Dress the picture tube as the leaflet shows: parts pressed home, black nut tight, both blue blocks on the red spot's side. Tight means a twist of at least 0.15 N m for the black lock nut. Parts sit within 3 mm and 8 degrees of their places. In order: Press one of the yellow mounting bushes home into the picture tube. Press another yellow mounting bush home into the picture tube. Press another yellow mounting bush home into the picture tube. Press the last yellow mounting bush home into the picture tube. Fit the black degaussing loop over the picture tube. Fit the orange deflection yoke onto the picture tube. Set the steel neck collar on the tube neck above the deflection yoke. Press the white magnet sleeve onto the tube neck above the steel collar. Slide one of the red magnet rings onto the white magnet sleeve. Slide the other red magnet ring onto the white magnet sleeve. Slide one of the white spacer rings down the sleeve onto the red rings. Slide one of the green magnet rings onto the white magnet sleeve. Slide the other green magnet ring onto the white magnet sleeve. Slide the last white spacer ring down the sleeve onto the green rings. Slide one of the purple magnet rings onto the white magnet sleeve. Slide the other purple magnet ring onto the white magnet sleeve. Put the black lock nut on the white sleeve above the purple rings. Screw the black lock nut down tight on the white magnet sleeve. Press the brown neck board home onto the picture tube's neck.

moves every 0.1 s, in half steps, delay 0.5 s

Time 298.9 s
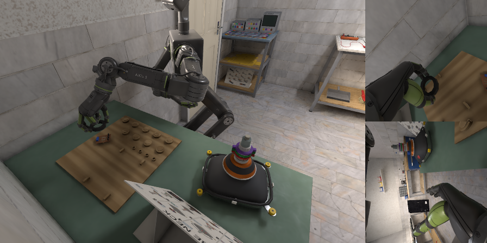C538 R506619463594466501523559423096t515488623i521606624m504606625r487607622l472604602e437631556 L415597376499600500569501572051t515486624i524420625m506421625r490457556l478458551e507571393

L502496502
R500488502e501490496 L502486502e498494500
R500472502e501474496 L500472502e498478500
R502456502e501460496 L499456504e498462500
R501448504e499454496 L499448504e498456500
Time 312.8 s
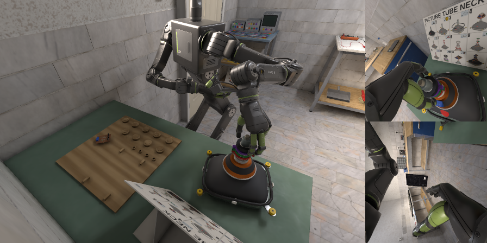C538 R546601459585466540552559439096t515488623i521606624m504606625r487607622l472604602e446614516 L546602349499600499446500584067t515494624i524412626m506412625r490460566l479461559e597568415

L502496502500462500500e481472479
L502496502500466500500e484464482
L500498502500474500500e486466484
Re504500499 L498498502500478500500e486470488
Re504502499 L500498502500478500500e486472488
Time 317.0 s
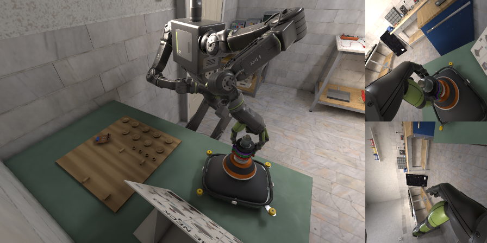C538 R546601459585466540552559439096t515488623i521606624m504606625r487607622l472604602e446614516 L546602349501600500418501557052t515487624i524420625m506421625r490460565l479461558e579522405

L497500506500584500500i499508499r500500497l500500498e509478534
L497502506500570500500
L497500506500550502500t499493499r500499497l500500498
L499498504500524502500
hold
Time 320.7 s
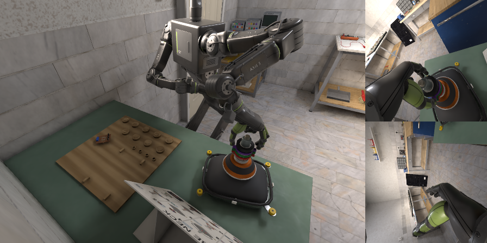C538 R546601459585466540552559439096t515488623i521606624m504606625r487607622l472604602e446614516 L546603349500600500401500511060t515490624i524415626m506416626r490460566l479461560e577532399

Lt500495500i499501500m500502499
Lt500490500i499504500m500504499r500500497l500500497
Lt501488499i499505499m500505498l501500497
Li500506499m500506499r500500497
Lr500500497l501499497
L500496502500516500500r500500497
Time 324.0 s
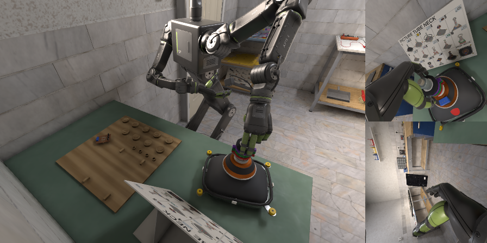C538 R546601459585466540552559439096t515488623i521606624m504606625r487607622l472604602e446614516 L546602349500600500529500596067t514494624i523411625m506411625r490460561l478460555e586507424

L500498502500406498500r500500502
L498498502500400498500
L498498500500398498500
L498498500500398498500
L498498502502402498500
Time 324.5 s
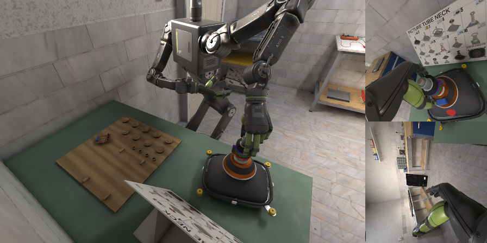C538 R546601460585466540552559439096t515488623i521606624m504606625r487607622l472604602e446614516 L546602350500600500493500600067t515494624i523412625m506412625r490459564l478461559e587511421

L499498504502412500500e469554449
L499498504500430500500
L499498504500464498500
hold
L501496504500500500500
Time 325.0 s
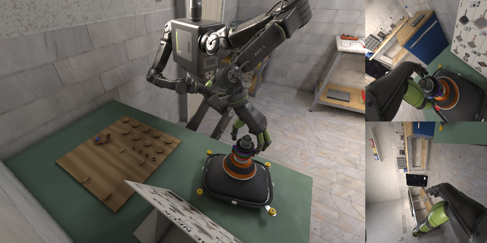C538 R546601459585466539552559439096t515488623i521606624m504606625r487607622l472604602e446614516 L546602349500600499415500553067t515494624i523412625m506412625r490460566l479461559e578523404

hold
Lt500494500i500505500m500505500
L500498500
Lt500495500i500505500m500505500
Lt500495500i500505500m500505500
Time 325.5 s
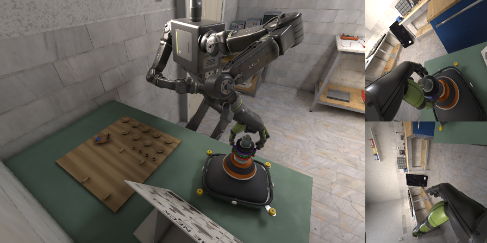C538 R546601459585466540552559439096t515488623i521606624m504606625r487607622l472604602e446614516 L546602350500600500401500514067t515494624i523412625m506412625r490460566l479461559e575529400

Li500505500m500505500
Lt500501500i500505500m500505500
Lt500501500i500501500m501500500
Lt500495500i500502500m500501500
Lt500489500i500503500m500502500r500500497l500500498
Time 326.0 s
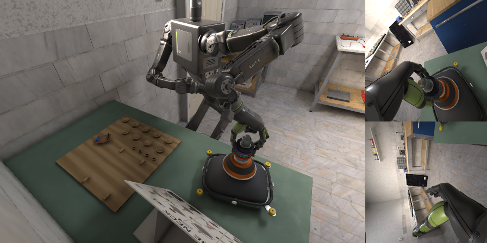C538 R546601459585466540552559439096t515488623i521606624m504606625r487607622l472604602e446614516 L546602349500600500401500515056t515489624i523418625m506417625r490460566l479461559e575529400

Lt500488499i500504499m500504499l501500497
Li499506499m500506499r500500497
Lr500500497l501499497
L502498502500510500500r500500497
L499498504500538500500r500500497l500500498
L499498504498568500500t500489499r500500497l500500498
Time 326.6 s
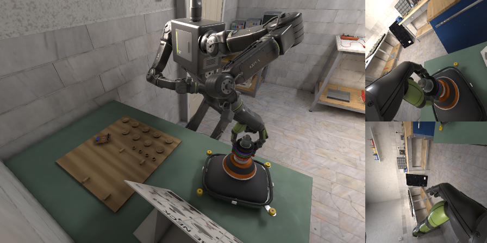C538 R546601459585466540552559439096t515488623i521606624m504606625r487607622l472604602e446614516 L546602349500600500401500515051t515486625i524420625m506420625r490460563l479461557e575529400

L501500504500588502500
L501500504500596502500r500499498l500499498
L501500506500600500500
L501500506500602500500e533460563
L501500504500602502500r499499499l500499499
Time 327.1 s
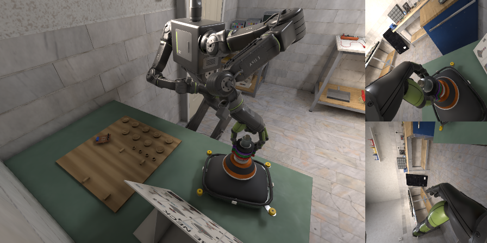C538 R546601459585466540552559439096t515488623i521606624m504606625r487607622l472604602e446614516 L546602349500600500409501541051t515487624i523420625m506421625r490460559l479460554e578523404

L499500504500592502500
L499498504500568502500
L499498504500548500500t499491499i500507500r500499499e489480509
L499500504500542500500e470468498
L499498504500534500500
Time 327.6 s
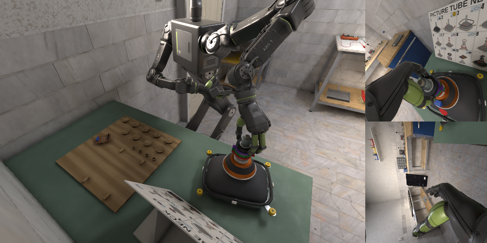C538 R546601459585466540552559439096t515488623i521606624m504606625r487607622l472604602e446614516 L546602349500600500489500599051t516486624i524419625m506420625r490458557l478459551e587512420

L500498502500516500500e481488493
hold
hold
hold
Lt500495500i499505500m500504500
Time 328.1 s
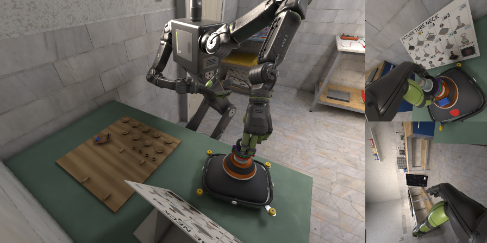C538 R546601459585466540552559439096t515488623i521606624m504606625r487607622l472604602e446614516 L546602349500600500531500595051t515485624i524419625m506419625r490457556l478458551e584505423

L499498504500500500500t500499500i500501500m500501500
Lt500502500i500498500m500498500
Lt500504500i500496500m500496500
Lt500508500i500493500m500493500r500501501l500501501
Li500494500r500503503l500500503
Lt500504500i500497500m500497500r500502506l500501503
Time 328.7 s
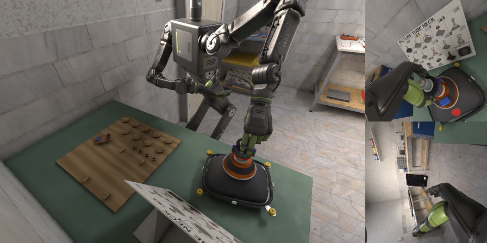C538 R546601459585466540552559439096t515488623i521606624m504606625r487607622l472604602e446614516 L546602349500600500532500595053t515486625i524418626m506419626r490457556l478458551e583504423

Li499500500l501502506
L498498502500494500500r500500503
L499500504502478500500r500500502l500500503e505508497
L499498504500466500500r500500502l500500502
L497498504498460500500r500500502
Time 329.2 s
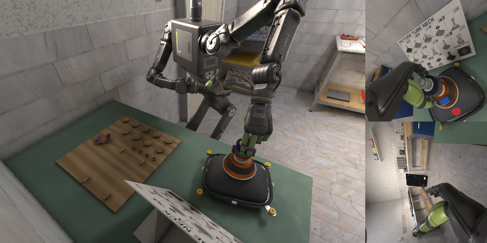C538 R546601459585466540552559439096t515488623i521606624m504606625r487607622l472604602e446614516 L546602349500600500532500595067t515494625i524411626m506412626r490460561l478459554e583505423

L498498502500442500500r500500502
L500500502500418498500r500500502
L498498502500406498500
L498498502500402498500
L498498502500402498500
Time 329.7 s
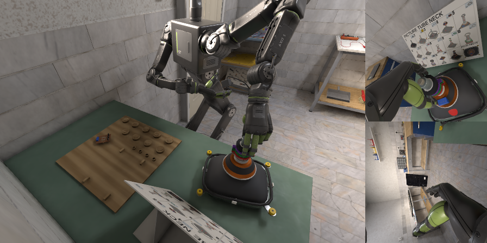C538 R546601459585466540552559439096t515488623i521606624m504606625r487607622l472604602e446614516 L546602350500600500505500600068t515494625i523412626m506412626r490460564l478461559e585507423

L500498502500402498500
L500498502502404500500e464548442
L500498502502408500500e459538450
L500496502500408498500
L500496502500406498500e463544458
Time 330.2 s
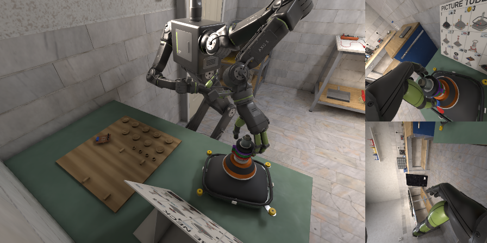C538 R546601459585466540552559439096t515488623i521606624m504606625r487607622l472604602e446614516 L546602349500600499425500566067t515494625i523412626m506412626r490460566l479461559e580515411

L502498502502408500500e450514469
L502498502502418500500e434480481
L500496502500446500500e449478489
hold
L499496504
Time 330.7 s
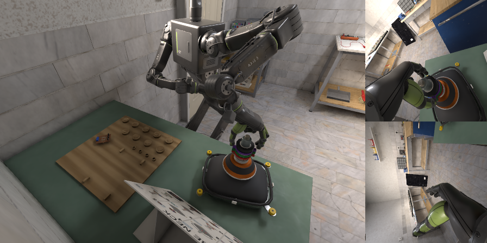C538 R546601459585466539552559439096t515488623i521606624m504606625r487607622l472604602e446614516 L546602349500600500402500482067t515494625i523412626m506412626r490460566l479461559e570526398

L501498504500500500500
hold
Lt500498500i500501500m500502500
Lt500496500i500504500m500505500
Lt500496500e492494501
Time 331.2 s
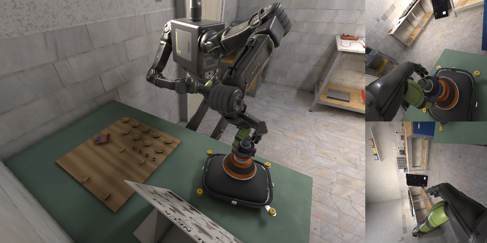C538 R546601459585466540552559439096t515488623i521606624m504606625r487607622l472604602e446614516 L545602349500600500412500452067t515494625i523412626m506412626r490460566l479461559e560523395

L502498502t500496500i500503500m500505500
Lt500496500i500504500m500505500
Lt500496500i500504500m500505500
Lt500496500i500504500m500506500
Lt500501500i500505500m500501500
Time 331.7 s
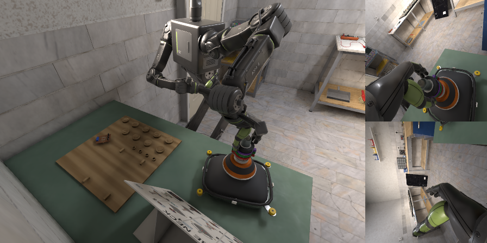C538 R546601459585466540552559439096t515488623i521606624m504606625r487607622l472604602e446614516 L546602349500600500412500452061t515491625i523415626m506416626r490460566l479461559e559522395

Li500505500
Lt500499500i500501500m500502499
Lt500493500i500501500m500504499r500500499
Lt501488499i500503499m500506499r500500497l501500497
Li500504499
Lt501489499i500505499m500507499r500500497
Lr500500497l501500498
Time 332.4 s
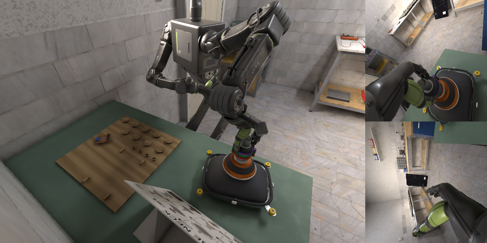C538 R546601459585466540552559439096t515488623i521606624m504606625r487607622l472604602e446614516 L546602349500600500412500452053t515489625i523421626m506421625r490460566l479461559e559522395

L499498504498524500500i499506500l500500498e497484508
L499498504498554500500r500500497l500500498
L501498506500580502500r500500497l500500498
L501498504500598502500
L501498504500608500500t499490499i500505499r500499498l500499498
L501498506500608500500
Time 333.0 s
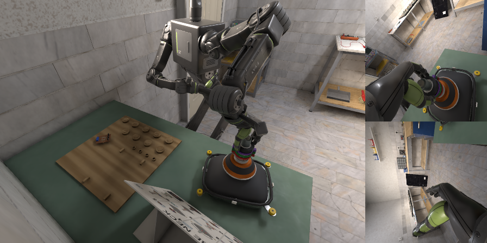C538 R546601459585466540552559439096t515488623i521606624m504606625r487607622l472604602e446614516 L546603349500600500409500458051t515487625i524421625m506421626r490460561l479461555e559520396

L501500506500608502500e547464553
L501500506498608502500r499499499l500499499
L501500506498606502500
L501500506500608500500e541482554
L501498506500600500500t498491499r500499499l500499499
